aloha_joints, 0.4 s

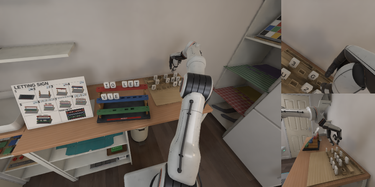R joints 31 44 51 14 55 -59, 819 -347 186, 15 -4 -99, 99 0 15, 6, tips 22 46 177, 22 86 178, 8 62 105, -14 57 94, -31 55 85. Torso joints 463. Base. Camera 24 135 678, 73 -18 -66, -23 -97 0
[0.548, 0.770, 0.883, 0.245, 0.956, -1.032, 0.05, 0.022, 0.046, 0.177, 0.022, 0.086, 0.178, 0.008, 0.062, 0.105, -0.014, 0.057, 0.094, -0.031, 0.055, 0.085, 0.463, 0.000, 0.000, 0.000]

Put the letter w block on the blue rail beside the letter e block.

[0.607, 0.945, 0.759, 0.369, 0.951, -1.155, 0.04, 0.022, 0.046, 0.177, 0.022, 0.087, 0.178, 0.008, 0.062, 0.105, -0.014, 0.057, 0.094, -0.030, 0.055, 0.085, 0.463, 0.000, 0.000, 0.000]
